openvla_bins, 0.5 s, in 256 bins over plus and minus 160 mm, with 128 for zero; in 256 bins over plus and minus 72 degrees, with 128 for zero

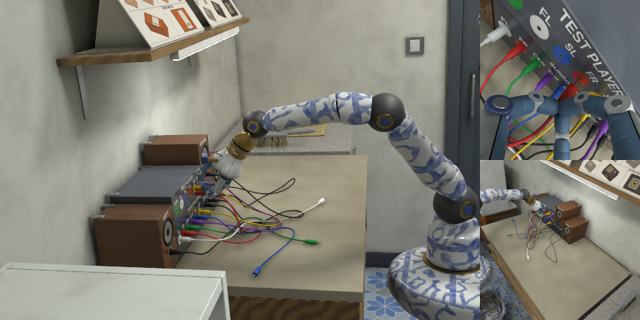R -95 93 1550, -55 75 38, -8 -49 87, 1, tips 0 -9 133, 6 2 130, -6 6 134. Base. Camera 687, -8 -95 -30

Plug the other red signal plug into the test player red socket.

122 128 130 128 128 128 0 128 128 128 128 128 128 128 128 128 128 128 128
